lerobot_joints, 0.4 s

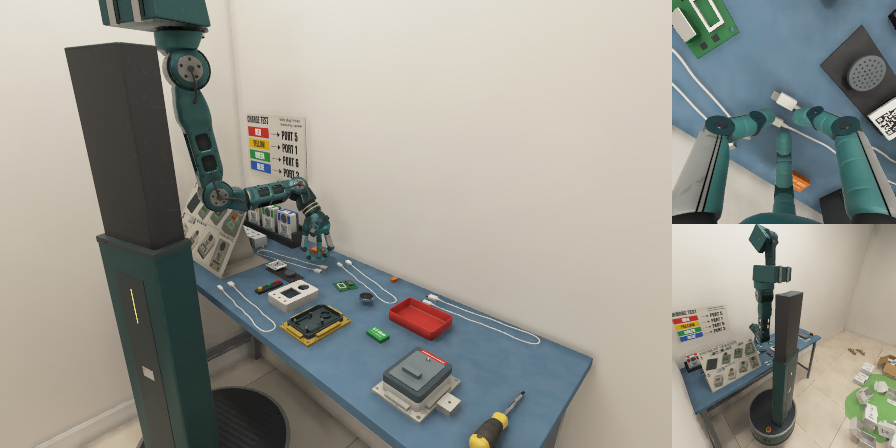R joints 29 1 93 -39 -75 -112, 339 -230 871, 0 -6 -100, 5 100 -6, 24, tips 0 -20 153, 17 10 152, -17 10 152. Torso joints 822. Base. Camera -645 -877 1404, 81 48 -33, 50 -86 0
{"j1.pos": 29.1, "j2.pos": 0.6, "j3.pos": 93.0, "j4.pos": -39.4, "j5.pos": -75.0, "j6.pos": -112.4, "grip.pos": 16, "thumb_x.pos": 0.0, "thumb_y.pos": -20.3, "thumb_z.pos": 152.8, "index_x.pos": 17.3, "index_y.pos": 10.0, "index_z.pos": 152.2, "middle_x.pos": -17.3, "middle_y.pos": 10.0, "middle_z.pos": 152.2, "t1.pos": 822.5, "forward.pos": 0.0, "left.pos": 0.0, "turn_left.pos": 0.0}

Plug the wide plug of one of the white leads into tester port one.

{"j1.pos": 29.5, "j2.pos": 0.1, "j3.pos": 92.0, "j4.pos": -39.6, "j5.pos": -73.6, "j6.pos": -111.6, "grip.pos": 16, "thumb_x.pos": 0.0, "thumb_y.pos": -20.2, "thumb_z.pos": 152.8, "index_x.pos": 17.5, "index_y.pos": 10.3, "index_z.pos": 152.3, "middle_x.pos": -17.4, "middle_y.pos": 10.3, "middle_z.pos": 152.3, "t1.pos": 822.4, "forward.pos": 0.0, "left.pos": 0.0, "turn_left.pos": 0.0}
